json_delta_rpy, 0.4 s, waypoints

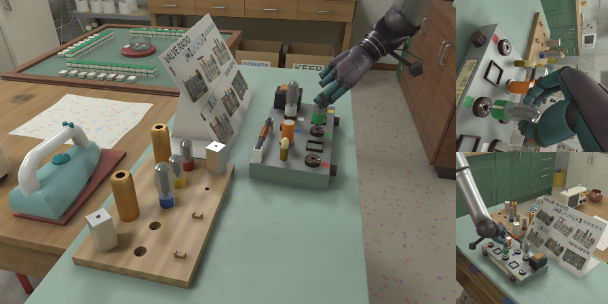R 444 -302 150, 59 -20 -79, 32 95 1, 21, tips 16 29 124, 23 65 125, 6 65 125, -10 43 56, -22 42 51. Base. Camera 476 513 525, 21 -80 -56, -97 -24 -1

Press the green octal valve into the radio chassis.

{"arm": {"position": {"x": -0.2, "y": -0.3, "z": -4.4}, "rotation": {"roll": 0.3, "pitch": 1.3, "yaw": 0.9}, "grip": 0.06, "thumb": {"thumb_x": 2.1, "thumb_y": 28.1, "thumb_z": -10.1}, "index": {"index_x": -1.9, "index_y": -13.2, "index_z": -4.1}, "middle": {"middle_x": -0.6, "middle_y": -15.0, "middle_z": -6.0}, "ring": {"ring_x": -0.1, "ring_y": 0.2, "ring_z": -0.2}, "little": {"little_x": 0.3, "little_y": 0.0, "little_z": 0.0}}, "base": {"forward": 0.0, "left": -0.1, "turn_left": 0.0}}
